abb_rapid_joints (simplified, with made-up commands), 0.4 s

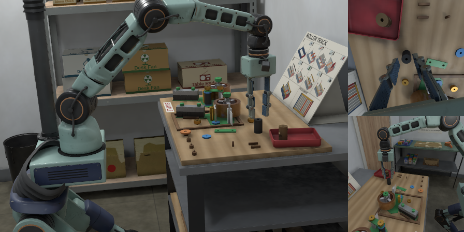R joints 14 38 28 72 -18 74 -91, 610 27 94, 0 0 -100, -97 -25 0, 38. Torso joints 219. Base. Camera 160 -1558 614, 10 95 -31, 99 -12 -5
MoveAbsJ [14.5,38.0,28.5,72.3,-17.7,73.8,-91.1], v10, fine, tool0;
g_MoveTo 37.9;
Set_torso [219.2];
Set_base [0.0,0.0,0.0];

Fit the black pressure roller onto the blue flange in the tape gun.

MoveAbsJ [14.4,38.4,28.3,74.0,-18.0,71.8,-90.7], v40, fine, tool0;
Set_base [0.0,-0.1,0.0];
